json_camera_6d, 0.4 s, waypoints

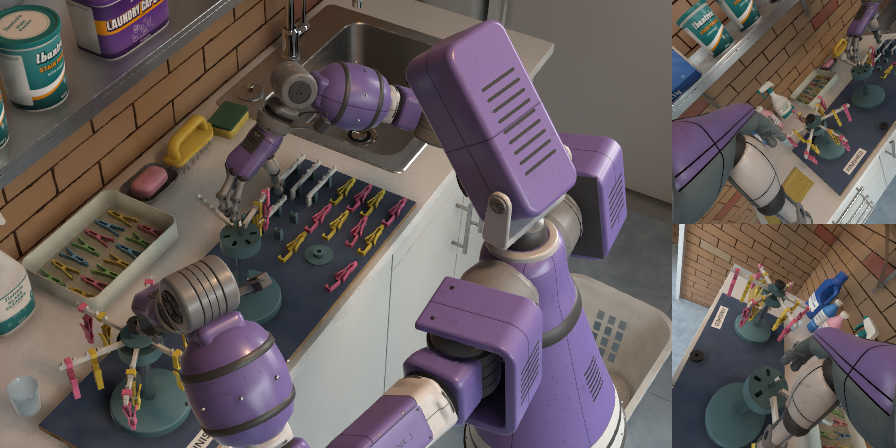R -145 -42 1846, 0 73 68, -77 43 -47, 90, tips 15 -6 125, 24 100 126, 7 99 126, -10 40 66. L -205 157 1340, -1 73 68, 62 54 -57, 90, tips 15 6 124, 23 -99 125, 6 -99 125, -10 -40 66. Base. Camera 1477, 1 -73 -68
{"right": {"position": [-0.145, -0.042, 1.846], "rotation": [0.634, 0.530, -0.563, -0.773, 0.430, -0.466], "gripper": 0.090, "thumb": [0.015, -0.006, 0.125], "index": [0.024, 0.100, 0.126], "middle": [0.007, 0.099, 0.126], "ring": [-0.010, 0.040, 0.066]}, "left": {"position": [-0.205, 0.157, 1.340], "rotation": [0.783, -0.419, 0.459, 0.621, 0.536, -0.571], "gripper": 0.090, "thumb": [0.015, 0.006, 0.124], "index": [0.023, -0.099, 0.125], "middle": [0.006, -0.099, 0.125], "ring": [-0.010, -0.040, 0.066]}, "base": [0.000, 0.000, 0.000]}

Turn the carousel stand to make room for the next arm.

{"right": {"position": [-0.173, -0.001, 1.851], "rotation": [0.649, 0.522, -0.554, -0.761, 0.440, -0.477], "gripper": 0.091, "thumb": [0.015, -0.006, 0.124], "index": [0.024, 0.100, 0.126], "middle": [0.007, 0.099, 0.125], "ring": [-0.010, 0.040, 0.066]}, "left": {"position": [-0.204, 0.157, 1.339], "rotation": [0.784, -0.420, 0.458, 0.621, 0.538, -0.570], "gripper": 0.090, "thumb": [0.015, 0.006, 0.124], "index": [0.024, -0.099, 0.126], "middle": [0.006, -0.100, 0.126], "ring": [-0.010, -0.041, 0.066]}, "base": [0.000, 0.000, 0.000]}
